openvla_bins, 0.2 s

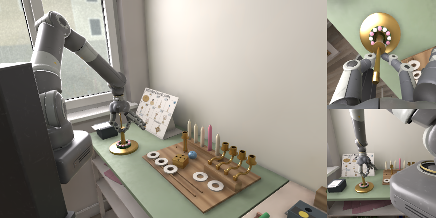R -236 115 1264, 4 94 33, 100 -5 0, 0, tips 0 -15 176, 30 124 157, 0 9 178, -30 124 157. Base. Camera 1405, -5 -94 -33

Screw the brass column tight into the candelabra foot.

128 128 128 128 129 129 0 128 130 128 128 128 128 128 128 128 128 128 128 128 128 128
